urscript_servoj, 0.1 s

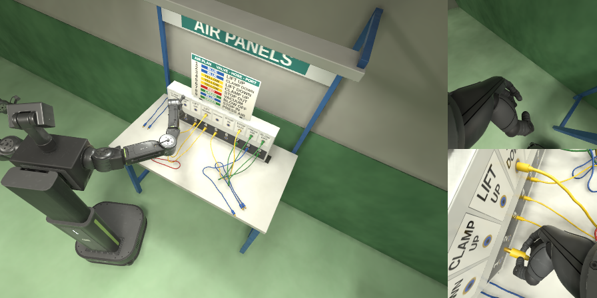R joints 73 63 -69 76 74 -70 145, 629 -445 1007, 71 40 -58, -26 -61 -75, 3, tips 14 28 91, 16 48 92, 6 38 53, -8 35 48, -18 35 43. L joints 106 104 -99 128 85 -69 85, 393 374 1046, 10 -61 -78, -65 -64 42, 14, tips 14 -21 90, 14 -58 91, 5 -37 62, -8 -34 56, -18 -33 50. Torso joints 740. Base. Camera -503 -733 2212, 58 -3 -81, 9 -99 10
servoj([1.2818, 1.1071, -1.2091, 1.3184, 1.2918, -1.2256, 2.5291]) # right
rq_move(246) # right
set_thumb([0.014, 0.028, 0.091]) # right
set_index([0.016, 0.048, 0.092]) # right
set_middle([0.006, 0.038, 0.053]) # right
set_ring([-0.008, 0.035, 0.048]) # right
set_little([-0.018, 0.035, 0.043]) # right
servoj([1.8518, 1.8230, -1.7329, 2.2264, 1.4887, -1.2069, 1.4778]) # left
rq_move(211) # left
set_thumb([0.014, -0.021, 0.090]) # left
set_index([0.014, -0.058, 0.091]) # left
set_middle([0.005, -0.037, 0.062]) # left
set_ring([-0.008, -0.034, 0.056]) # left
set_little([-0.018, -0.033, 0.050]) # left
set_torso([0.740])
set_base([0.000, 0.000, 0.0000])

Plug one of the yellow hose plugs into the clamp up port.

servoj([1.2954, 1.0458, -1.2048, 1.2043, 1.2828, -1.2162, 2.4734]) # right
rq_move(255) # right
set_thumb([0.018, 0.050, 0.076]) # right
set_index([0.020, 0.027, 0.076]) # right
set_middle([0.006, 0.037, 0.054]) # right
servoj([1.8520, 1.8245, -1.7324, 2.2272, 1.4896, -1.2073, 1.4768]) # left
set_thumb([0.014, -0.020, 0.091]) # left
set_index([0.014, -0.059, 0.092]) # left
set_base([0.000, 0.000, 0.0002])
